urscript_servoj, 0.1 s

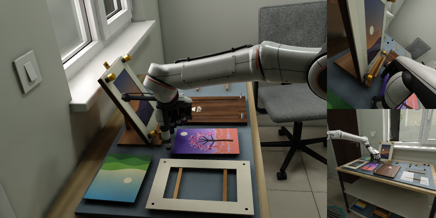R joints 27 40 65 -58 76 59, 668 -426 44, 0 2 -100, -6 -100 -2, 46, tips 21 20 177, 21 113 178, 9 62 105, -14 57 94, -30 56 85. Torso joints 327. Base. Camera 552 486 632, 12 -88 -47, -99 -8 -10
servoj([0.4631, 0.7018, 1.1431, -1.0127, 1.3178, 1.0383])
rq_move(168)
set_thumb([0.021, 0.020, 0.177])
set_index([0.021, 0.113, 0.178])
set_middle([0.009, 0.062, 0.105])
set_ring([-0.014, 0.057, 0.094])
set_little([-0.030, 0.056, 0.085])
set_torso([0.327])
set_base([0.000, 0.000, 0.0000])

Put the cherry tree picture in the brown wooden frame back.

servoj([0.4636, 0.7050, 1.1611, -1.0111, 1.2925, 1.0635])
set_thumb([0.021, 0.019, 0.177])
set_ring([-0.014, 0.057, 0.093])
